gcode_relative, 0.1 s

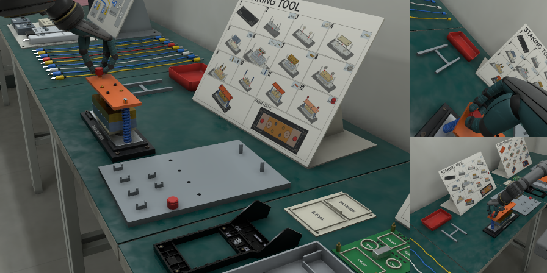R 436 147 121, 0 0 -100, 100 -1 0, 10, tips 13 27 104, 18 48 105, 3 52 105. Base. Camera 176 -869 434, 42 81 -42, 89 -46 1

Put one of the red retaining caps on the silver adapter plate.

G91 G1 X-0.3 Y0.2 Z-2.1 A0.0 B0.0 C0.0 S0.0
